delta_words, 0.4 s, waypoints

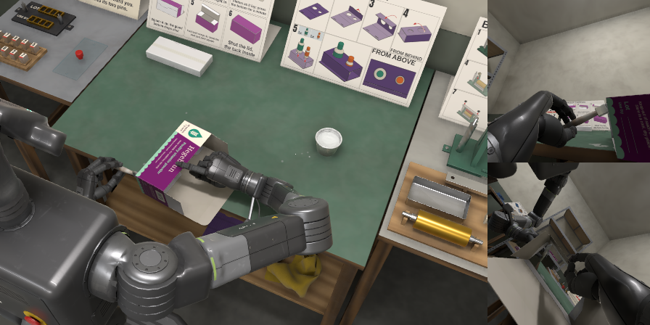R -105 1126 795, -67 54 51, -62 -78 1, 0, tips 32 78 95, 29 110 121, 5 40 64, -10 38 59, -22 37 54. L -318 1132 804, 67 18 72, 25 86 -45, 8, tips 15 -35 124, 24 -58 125, 6 -59 125, -10 -42 56, -22 -42 51. Base. Camera 1976, 1 81 59, 100 -1 0

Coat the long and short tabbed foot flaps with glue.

R right 1 down 7 tipright 1t500500501i500482504m500500500r500500500l500500500 L right 5 near 3 tipaway 0 close 8t502489497i499504499m500505498r500501501l501501501 B500500500
